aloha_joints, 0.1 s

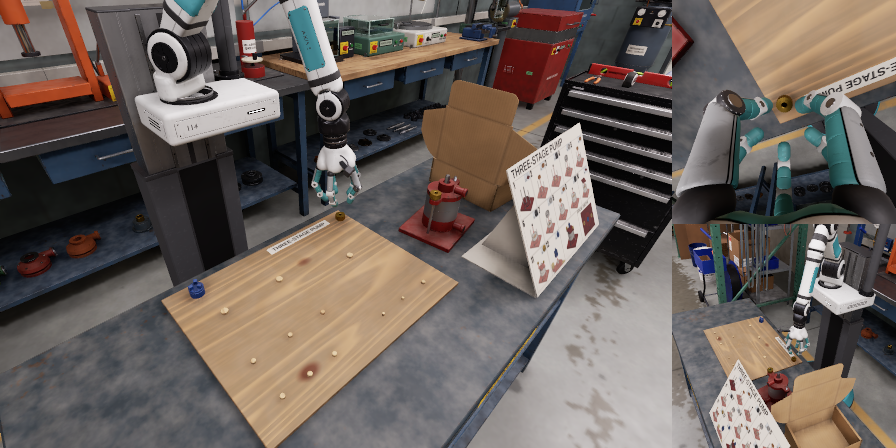R joints -31 31 129 1 15 -160, 413 216 88, 7 4 -100, -98 -18 -8, 55, tips 0 -35 147, 33 -11 147, 21 29 146, -21 29 147, -34 -11 146. Torso joints 786. Base. Camera 1030 -377 609, -59 56 -59, 68 73 1
[-0.546, 0.542, 2.248, 0.013, 0.268, -2.792, 0.35, 0.000, -0.035, 0.147, 0.033, -0.011, 0.147, 0.021, 0.029, 0.146, -0.021, 0.029, 0.147, -0.034, -0.011, 0.146, 0.786, 0.000, 0.000, 0.000]

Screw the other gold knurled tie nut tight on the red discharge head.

[-0.543, 0.611, 2.197, 0.007, 0.287, -2.789, 0.29, 0.000, -0.030, 0.147, 0.028, -0.009, 0.147, 0.018, 0.025, 0.146, -0.018, 0.025, 0.147, -0.030, -0.010, 0.146, 0.786, 0.000, 0.000, 0.000]
